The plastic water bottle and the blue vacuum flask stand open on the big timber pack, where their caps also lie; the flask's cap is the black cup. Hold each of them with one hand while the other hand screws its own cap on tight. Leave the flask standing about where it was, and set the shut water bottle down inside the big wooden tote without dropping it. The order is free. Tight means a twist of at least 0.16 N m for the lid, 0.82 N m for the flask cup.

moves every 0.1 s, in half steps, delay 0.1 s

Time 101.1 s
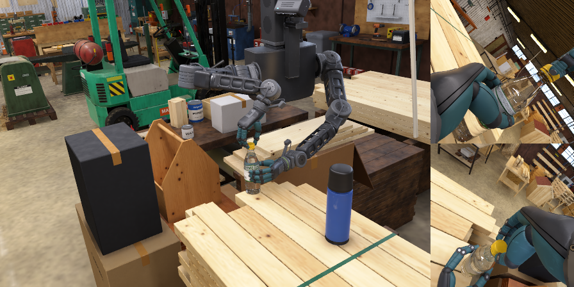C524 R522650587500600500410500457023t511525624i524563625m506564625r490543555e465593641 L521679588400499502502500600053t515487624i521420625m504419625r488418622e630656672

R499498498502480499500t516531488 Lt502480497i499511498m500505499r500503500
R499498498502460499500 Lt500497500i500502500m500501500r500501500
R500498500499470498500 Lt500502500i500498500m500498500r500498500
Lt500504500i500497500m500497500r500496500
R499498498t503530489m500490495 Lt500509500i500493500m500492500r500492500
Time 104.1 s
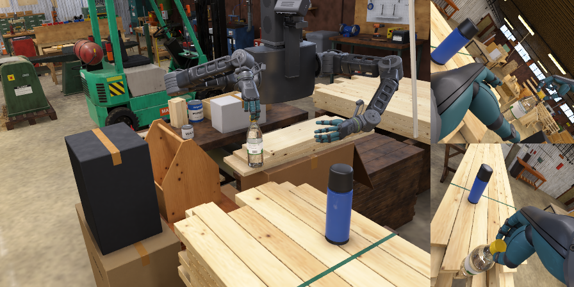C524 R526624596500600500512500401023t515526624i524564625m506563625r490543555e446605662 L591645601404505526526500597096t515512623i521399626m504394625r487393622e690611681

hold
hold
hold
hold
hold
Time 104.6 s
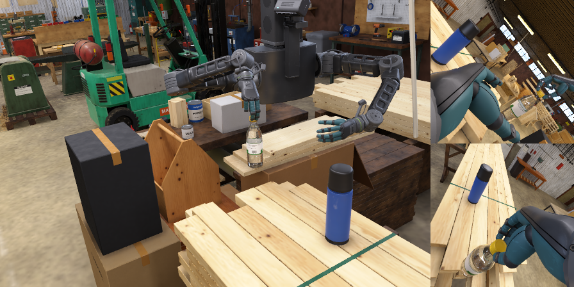C524 R526625596500600500512500401023t515526624i524564625m506563625r490543555e446605662 L592645601404505527527500596096t515512623i521399626m504394625r487393622e691611681

R500498500
hold
hold
hold
Rt504529490i497483494m500487494
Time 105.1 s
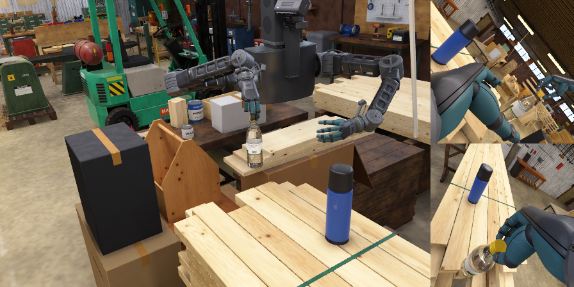C524 R526625596500600500512500401023t515526624i524564625m506563625r490543555e446605662 L592645601404505527527500596096t515512623i521399626m504394625r487393622e691611681

hold
hold
hold
hold
hold
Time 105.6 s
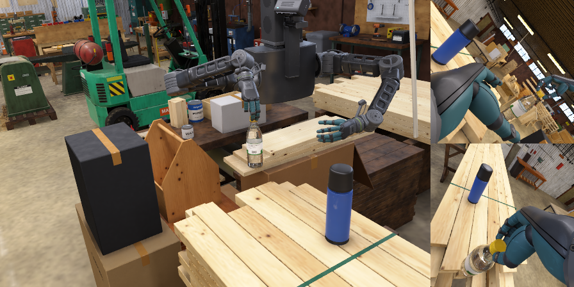C524 R526625596500600500512500401023t516525624i525563625m507563625r490543555e446605662 L592645601404505527527500596096t515512623i521399626m504394625r487393622e691611681

hold
hold
hold
hold
hold
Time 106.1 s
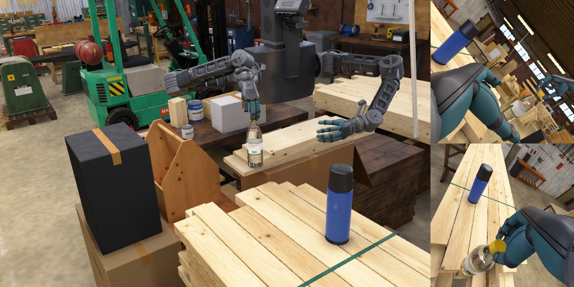C524 R526625596500600500512500401023t516525624i525563625m507563625r490543555e446605662 L592645601404505527527500596096t515512623i521398626m504394625r487393622e691611681

hold
hold
hold
hold
hold
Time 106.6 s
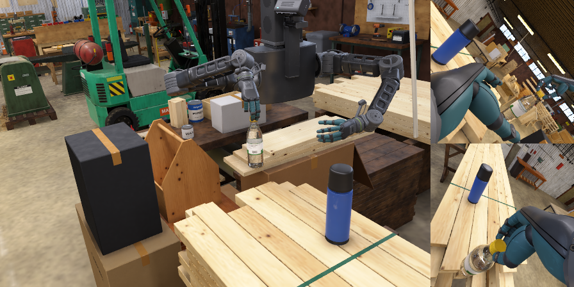C524 R526625596500600500512500401023t516525624i525563625m507563625r490543555e446605662 L592645601404505527527500596096t515512623i521398625m504394625r487393622e691611681

B498500498
B493499492
B486497483
B477495473
B469493463
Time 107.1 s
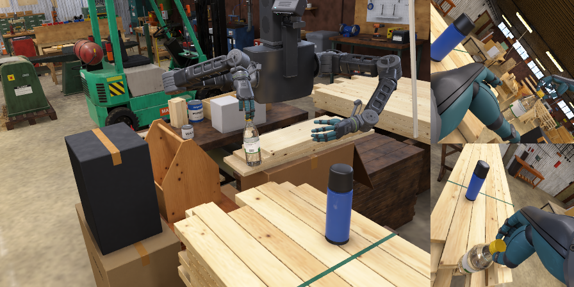C524 R520625601500600500508500400023t516525624i525563625m507563625r490543555e443605667 L586645604405505530530500595096t515512623i521398625m504394625r487393622e688611681

B461491454
B454488447
R500498500502500499500 B448483440
B444479435
L498500501 B441476430
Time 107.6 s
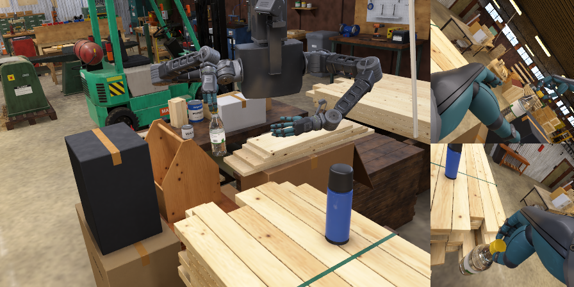C524 R478625639500600500486500401023t516525624i525563625m507563625r490543555e417605723 L543645628414505550550500587096t515512623i521398625m504394625r487393622e658611681

B439471427
B439466425
B440463424
B443461425
B448458427
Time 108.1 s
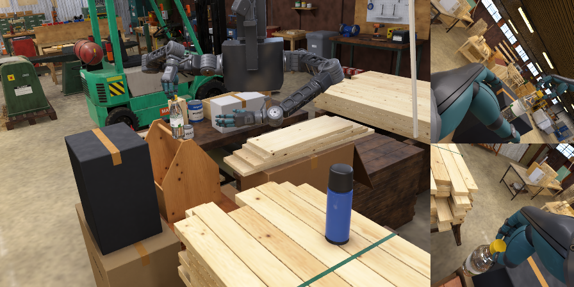C524 R434625692500600500462500407023t516525624i525563625m507562625r490543555e398605781 L494645665429505570570500571096t515512623i521398625m504394625r487393622e624611686

B453457430
B458459434
B464461440
B471464447
B477469455
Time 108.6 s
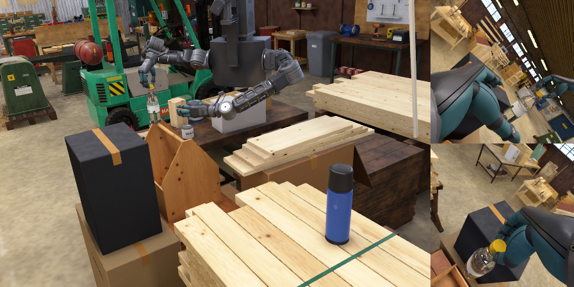C524 R395625753500600500439500421023t516525624i525563625m507562625r490543555e384605855 L446645711450505586586500550096t515512623i521398625m504394625r487393622e573611699

B482474463
Rt503530489i496482493m499488495 B487480472
B492487482
B497494492
hold
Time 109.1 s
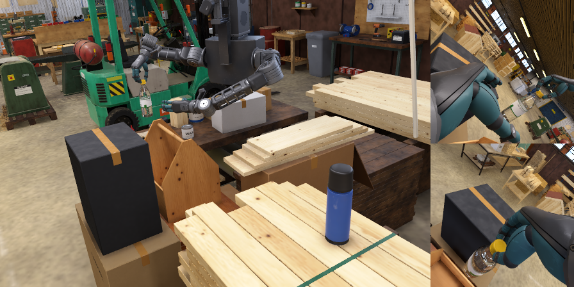C524 R384625774500600500432500427023t516525624i523564625m506562625r490543555e383605877 L431645728458505590591500542096t515512623i521398625m504394625r487393622e557611704

hold
hold
hold
hold
hold
